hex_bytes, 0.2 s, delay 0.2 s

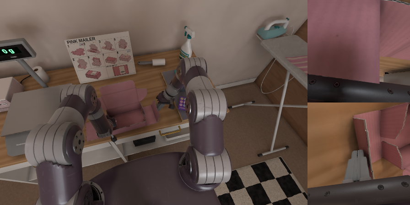R 30 810 481, -44 88 -15, -84 -47 -26, 0. L -271 830 409, -19 76 62, -96 1 -30, 7. Base. Camera 1678, 0 84 54, 100 0 0

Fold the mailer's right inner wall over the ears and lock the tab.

8058D97C27FC7F7803F25800800800800800800FC3800800800
